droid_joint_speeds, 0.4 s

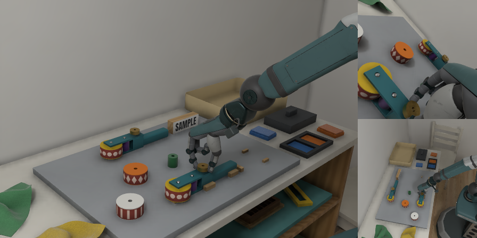R joints -25 -2 133 13 0, 446 193 893, 0 0 -100, 91 42 0, 10, tips 10 29 125, 20 63 125, 6 45 69. Torso joints 480. Camera -311 691 1400, 80 -45 -40, -47 -88 4

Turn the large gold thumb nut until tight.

[0.00, 0.00, 0.00, 0.00, 0.00, 0.87, -0.001, -0.039, 0.007, -0.009, 0.037, 0.009, 0.000, 0.000, 0.000, 0.000]
